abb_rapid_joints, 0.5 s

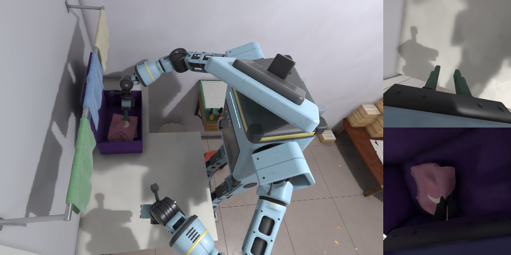R joints 73 39 -88 52 -68 57 -2, 557 -306 42, 10 46 -88, 4 -89 -46, 5. L joints 59 61 -63 116 -112 69 -41, 430 257 160, 25 -26 -93, -97 0 -26, 34. Torso joints 512. Base. Camera 419 498 1139, -18 -54 -82, -98 12 13
T_ROB_R: MoveAbsJ [72.6,39.2,-87.6,52.0,-67.6,57.2,-1.6], vmax, fine, tool0;
T_ROB_R: g_MoveTo 5.3;
T_ROB_L: MoveAbsJ [59.1,60.7,-63.2,115.5,-112.1,69.1,-41.5], vmax, fine, tool0;
T_ROB_L: g_MoveTo 33.9;
Set_torso [511.9];
Set_base [0.0,0.0,0.0];

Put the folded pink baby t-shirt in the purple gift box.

T_ROB_R: MoveAbsJ [72.1,38.8,-86.9,51.4,-66.8,57.1,-2.4], vmax, fine, tool0;
T_ROB_R: g_MoveTo 0.0;
Set_base [0.1,-0.1,0.0];
